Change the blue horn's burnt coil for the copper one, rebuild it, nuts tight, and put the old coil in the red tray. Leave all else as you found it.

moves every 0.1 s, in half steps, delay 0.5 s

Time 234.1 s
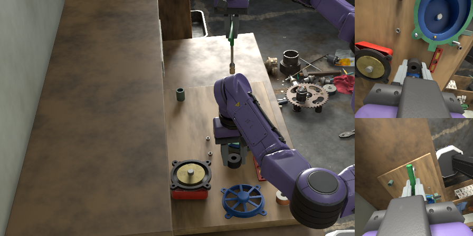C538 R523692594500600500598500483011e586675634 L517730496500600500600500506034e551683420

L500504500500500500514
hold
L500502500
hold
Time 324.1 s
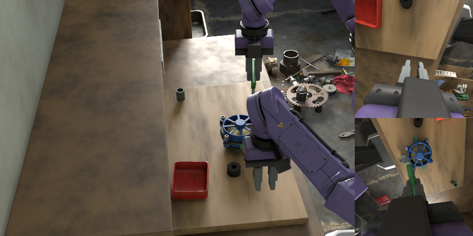C538 R533692537500600501402500519011e583634604 L532713459500600500600500505021e577671389

R498500498500638502500e502500502
R498500498500638502500e499504506
R498500498500638502500e499504506
R498500498500636502500e501502506
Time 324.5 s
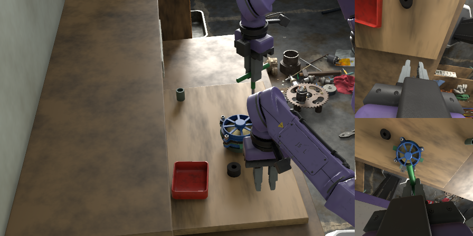C538 R533692537501600501448500586011e588627599 L532713459500600500600500505021e577671389

R498500498500636502500e514488489
R498500498501630504500
R500500498501592504500
Re518486486
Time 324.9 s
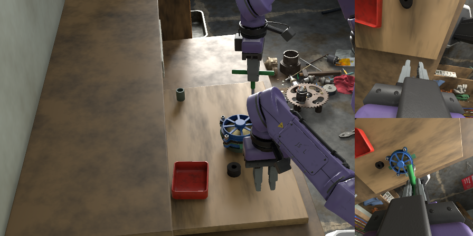C538 R533692537502600500529499596011e589627598 L532713459500600500600500505021e577671389

R498500500500512502500
hold
hold
R500500500500500502513
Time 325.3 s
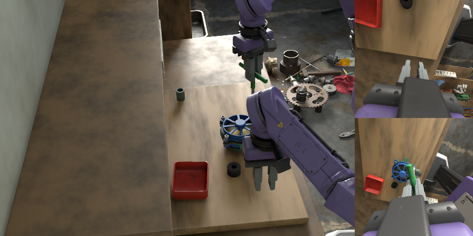C538 R533692537501600499589499545011e591625597 L532713459500600500600500505021e577671389

hold
hold
hold
R500494500
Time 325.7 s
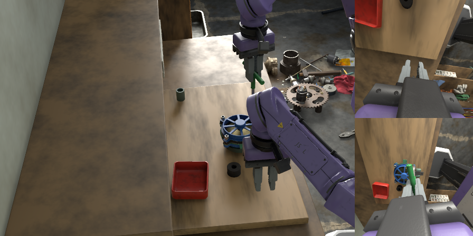C538 R533692537501600499594499534011e592624595 L532713459500600500600500505021e577671389

R500470500
R500446502500492500500
R502450502500452500500e483520528
R502472502500408500500e457542549
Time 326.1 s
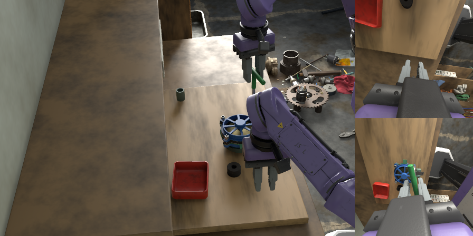C538 R533692537500600500594500534024e593624595 L532713459500600500600500505021e577671389

R498494502500376500500e442554556
R496502503500364500500
R498502500500362500500e452548534
R502500498500362500500
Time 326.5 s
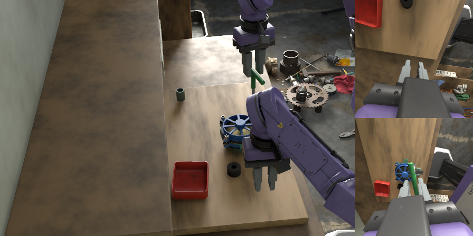C538 R533686537500600500593500536024e594623594 L532713459500600500600500505021e577671389

R502500500500362500500
R500500502500362500500
R500500502500362500500e462544516
R500500500500362498500
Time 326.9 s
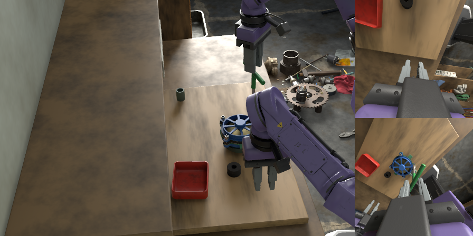C538 R533684537500600500546500589024e586630602 L532713459500600500600500505021e577671389

R500500498500362500500e460548512
R500500500500364500500
R500500500500364500500e463550507
R500502500500362500500
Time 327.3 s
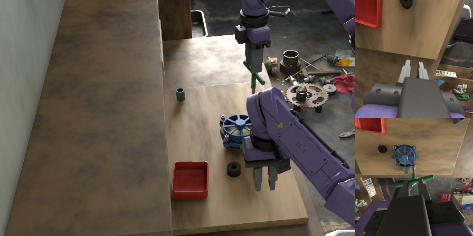C538 R533684537500600500464500593024e579638607 L532713459500600500600500505021e577671389

R500502500500362500500e464552501
R500500500500362500500
R502500500500362500500e467550496
R500500500500362500500
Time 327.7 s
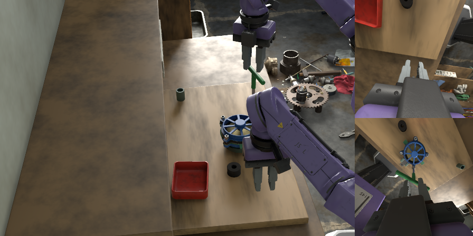C538 R533684537500600500407500536024e573646609 L532713459500600500600500505021e577671389

R500500500500362500500e478536494
R500500500500362500500e491516498
R500500500500362500500e498506500
R502500500500362500500e498504500
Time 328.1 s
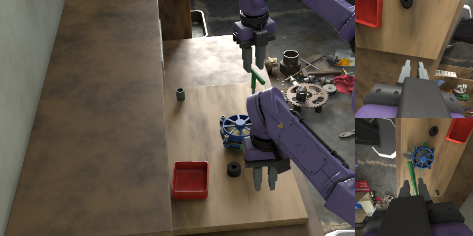C538 R533684537500600500411500455024e567655610 L532713459500600500600500505021e577671389

R500500500500362500500e498502500
R500500500498362500500e500502502
R500500500498362500500e500502502
R500500500498362500500e498504500
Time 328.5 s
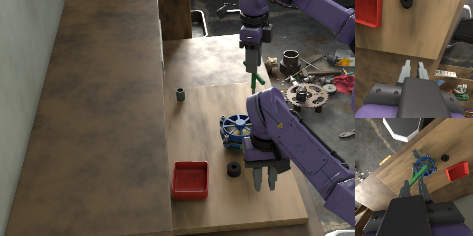C538 R533684537500600500474500403024e563661609 L532713459500600500600500505021e577672389

R500500500500362500500e500500500
R500500500500362500500
R500500500500362500500
R502504500498370500500
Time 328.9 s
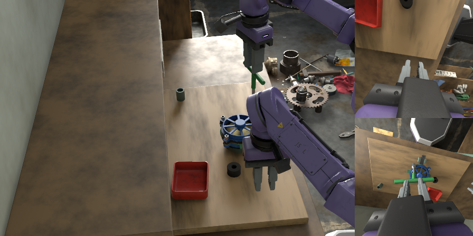C538 R533684537500600500554500416024e562661609 L532713459500600500600500505021e577671389

R500530500500408500500
R500552500500454500500
R500550500
hold
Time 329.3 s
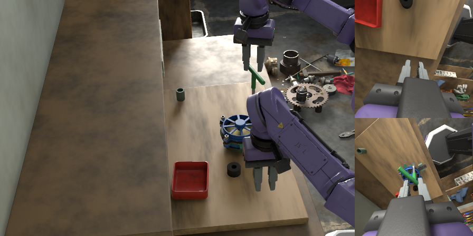C538 R533684537500600500599500484024e562662609 L532713459500600500600500505021e577671389

hold
hold
hold
hold
